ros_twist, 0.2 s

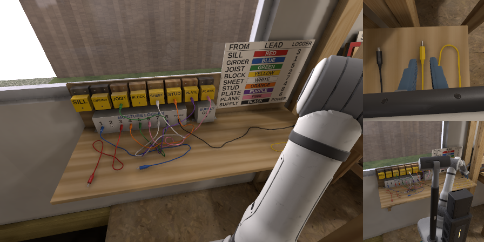R 430 -496 69, 5 -50 -87, -100 -9 0, 20. Base. Head -9 38. Camera 9 137 512, 78 -12 -61, -15 -99 0

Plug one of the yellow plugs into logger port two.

twist: {linear: {x: 0.000, y: 0.000, z: 0.000}, angular: {x: 0.00, y: 0.00, z: 0.00}}
gripper: {position: 0.020}
cmd_vel: {linear: {x: 0.000, y: 0.000}, angular: {z: 0.00}}
head: {pan: 0.00, tilt: 0.00}
